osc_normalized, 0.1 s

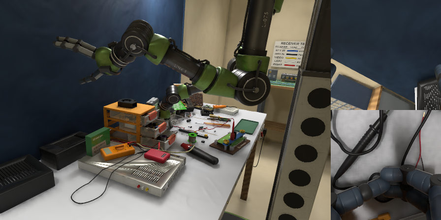R 519 -73 -1, -7 1 -100, -98 19 7, 0, tips 0 -4 128, 12 2 131, -12 2 131. L 561 444 408, 93 35 -9, 12 -54 -83, 126, tips 0 75 145, 12 -74 147, -12 -74 147. Base. Camera -6 884 475, 45 -84 -30, -87 -48 3

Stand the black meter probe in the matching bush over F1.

[0.000, 0.000, 0.000, 0.000, 0.000, 0.000, 1.00, 0.000, 0.000, 0.000, 0.000, 0.000, 0.000, 0.000, 0.000, 0.000, 0.000, 0.000, 0.000, 0.000, 0.000, 0.000, -1.00, 0.000, 0.000, 0.000, 0.000, 0.000, 0.000, 0.000, 0.000, 0.000, 0.000, 0.000, 0.000]
